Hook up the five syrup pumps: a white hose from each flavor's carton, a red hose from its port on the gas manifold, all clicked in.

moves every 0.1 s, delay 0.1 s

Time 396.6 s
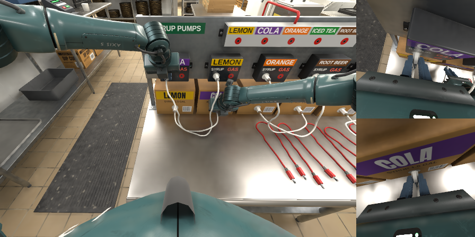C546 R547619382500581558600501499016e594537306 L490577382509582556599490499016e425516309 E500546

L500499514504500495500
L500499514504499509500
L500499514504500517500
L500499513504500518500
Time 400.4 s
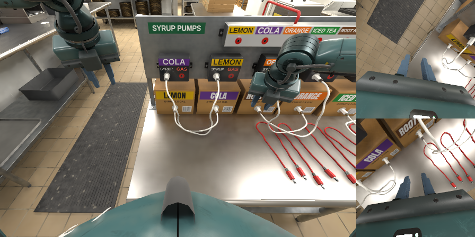C546 R571580346514594532591500459030e620517279 L447555337490596524591499542030e390503280 E500546

R513471486492509504500e504490488 L486496493496495499500
R512473487493508504500 L487495494496495499500
R508481490494506503500 L482494493496494498500
R506485493496505502500 L471490492494490496500
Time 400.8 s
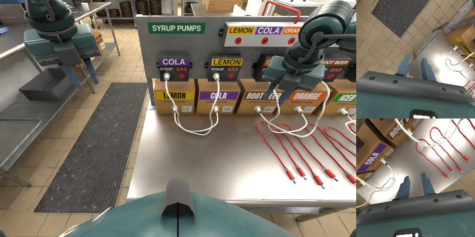C546 R576569340512597521586501449030e621514274 L440553334490598517587500550030e386505276 E500546

R505485494496505502500 L461486491492487494500
R508476490494507504500 L460485491491486494500
R511466485492510505500 L464486493492487494500e490505486
R513462482491511506500 L474490496495491496500
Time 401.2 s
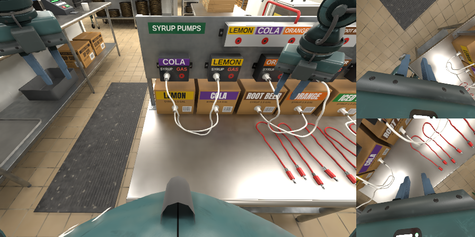C546 R579560336508599512581501441030e622512271 L424547330497600504576500565030e380508269 E500546

R512462483492511507500 L484494498497494498500
R509472488494509505500 L493498500498497499500
R506484493496505503500
R503492496 L500500500
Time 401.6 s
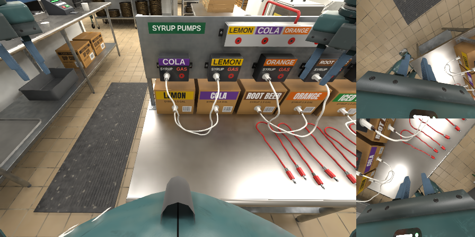C546 R583546330501600501571501430030e623511268 L418545329500600500571500571030e379509268 E500546

R501498499499501500500 L500500500
hold
hold
hold
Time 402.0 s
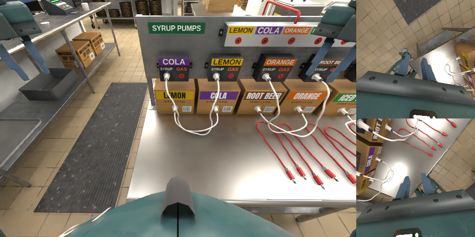C546 R584545329500600500570500429030e623510268 L418545329500600500571500571030e379509268 E500546

hold
B500499500
B500496500
R500500500 B500493500
B500489500
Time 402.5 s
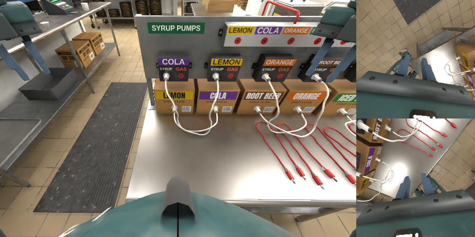C546 R584545329500600500570500429030e623510269 L418545329500600500571500571030e379509268 E500546

B500485500
B500482500
B500479500
B500476501
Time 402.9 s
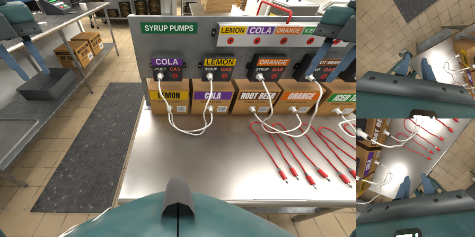C546 R584545329500600500570500429030e623510269 L418545329500600500571500571030e379509268 E500546

B500473501
B500470500
B500468500
B500466500
